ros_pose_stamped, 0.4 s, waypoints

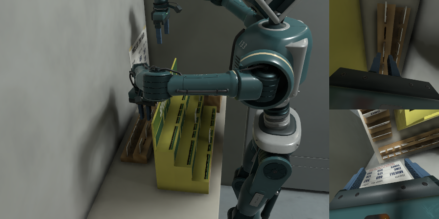R 499 -262 347, -1 0 -100, 0 100 0, 110. L 488 86 135, 0 1 -100, 100 -9 0, 20. Base. Camera 68 1135 922, 25 -79 -56, -96 -27 -6
right_pose: {position: {x: 0.4991, y: -0.2615, z: 0.3472}, orientation: {x: 0.000, y: -1.000, z: -0.001, w: 0.003}}
right_gripper: {position: 0.1100}
left_pose: {position: {x: 0.4885, y: 0.0861, z: 0.1353}, orientation: {x: -0.739, y: -0.673, z: -0.002, w: 0.003}}
left_gripper: {position: 0.0197}
base: {forward: 0.0000, left: 0.0000, turn_left: 0.000}

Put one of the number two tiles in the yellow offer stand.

right_pose: {position: {x: 0.4991, y: -0.2612, z: 0.3472}, orientation: {x: 0.000, y: -1.000, z: -0.001, w: 0.004}}
left_pose: {position: {x: 0.4877, y: 0.0871, z: 0.0836}, orientation: {x: -0.673, y: -0.739, z: 0.000, w: 0.000}}
base: {forward: -0.0002, left: -0.0002, turn_left: 0.000}
